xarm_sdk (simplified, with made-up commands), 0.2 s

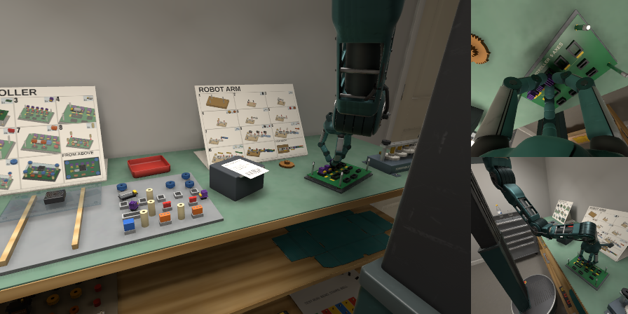R 396 -368 56, 0 0 -100, -92 -39 0, 12, tips 0 -13 152, 12 7 152, -13 8 152. Base. Camera -167 290 365, 83 -43 -36, -45 -89 3
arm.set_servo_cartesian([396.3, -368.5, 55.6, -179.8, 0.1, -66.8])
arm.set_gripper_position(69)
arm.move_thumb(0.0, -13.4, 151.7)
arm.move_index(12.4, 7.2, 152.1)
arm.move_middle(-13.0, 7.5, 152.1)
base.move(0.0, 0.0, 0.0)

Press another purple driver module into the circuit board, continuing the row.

arm.set_servo_cartesian([396.3, -368.7, 51.5, -180.3, 0.0, -66.3])
arm.set_gripper_position(0)
arm.move_thumb(0.0, -7.3, 148.3)
arm.move_index(1.4, 3.1, 147.1)
arm.move_middle(-1.5, 0.8, 145.9)
base.move(0.1, 0.0, 0.0)
